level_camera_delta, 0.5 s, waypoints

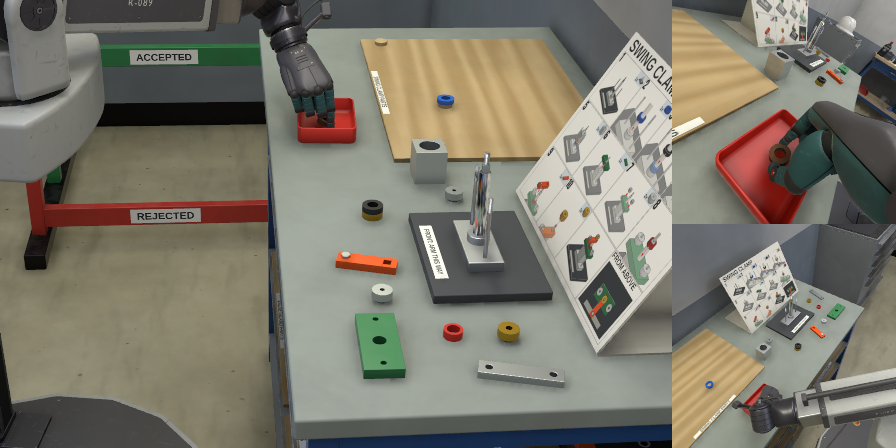R 4 782 1704, 23 97 8, 36 0 -93, 9, tips 15 25 121, 15 67 123, 7 33 71, -8 29 64, -17 31 56. Camera 1661, 1 50 86, 100 -3 0

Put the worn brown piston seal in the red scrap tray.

R500490500501501499505t500495500i500504500m500500500r500500500l500500500
